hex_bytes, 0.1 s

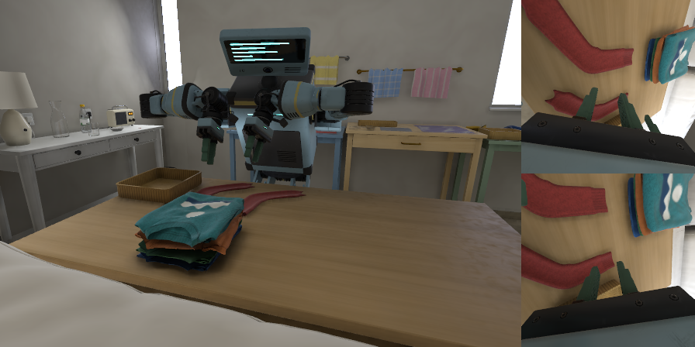R -172 214 934, -8 89 -46, -25 -46 -85, 32. L -31 214 982, -25 86 -45, -55 -51 -66, 37. Base. Camera 354, 0 27 96, 100 0 0

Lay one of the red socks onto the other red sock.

7E181E8508877E1804B287BC7AA80E8707DC89CA8D800800800
